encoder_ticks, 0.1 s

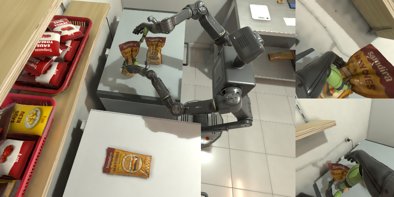R joints 127 21 -104 78 -109 82 -47, 649 -112 391, 62 33 -71, 47 -88 -1, 88, tips 15 -4 124, 21 98 126, 4 99 125, -12 99 122, -28 97 106. L joints 66 9 -64 68 -5 -30 149, 722 -83 202, 48 -87 -10, -87 -49 -1, 43, tips 8 -4 124, 21 -60 127, 4 -64 127, -12 -81 122, -28 -106 101. Torso joints 373. Camera 456 716 1177, 7 -46 -89, -99 -14 -1
3496,2286,866,2931,805,2976,1510,88,15,-4,124,21,98,126,4,99,125,-12,99,122,-28,97,106,2801,2151,1317,2817,1996,1708,3741,43,8,-4,124,21,-60,127,4,-64,127,-12,-81,122,-28,-106,101,373

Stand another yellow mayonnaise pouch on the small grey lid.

3497,2286,866,2933,805,2976,1511,88,15,-5,124,21,98,126,4,99,125,-13,99,122,-28,97,106,2802,2146,1320,2812,1995,1709,3743,1,16,-37,120,20,-43,121,4,-53,123,-12,-78,122,-28,-105,102,373
